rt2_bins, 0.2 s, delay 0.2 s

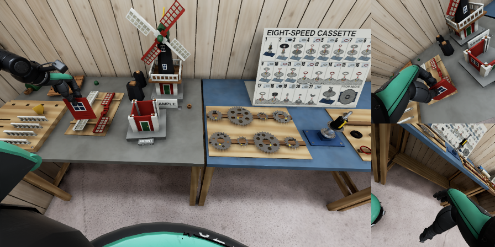R 115 -449 796, 1 1 -100, 100 0 1, 96, tips 15 -12 123, 21 106 124, 4 106 125, -13 107 122, -28 104 102. L 400 553 1047, -7 -6 -100, -94 -32 8, 1, tips 15 -39 124, 23 -55 126, 7 -54 125, -10 -43 56, -22 -41 51. Base. Head 17 49. Camera 79 23 1455, 62 19 -76, 30 -96 0

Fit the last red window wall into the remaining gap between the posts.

0 128 128 128 128 128 128 0 128 128 128 128 128 128 128 128 128 128 128 128 128 128 128 137 116 132 123 134 155 254 128 128 128 128 128 128 128 128 128 128 128 128 128 128 128 128 128 128 128 128
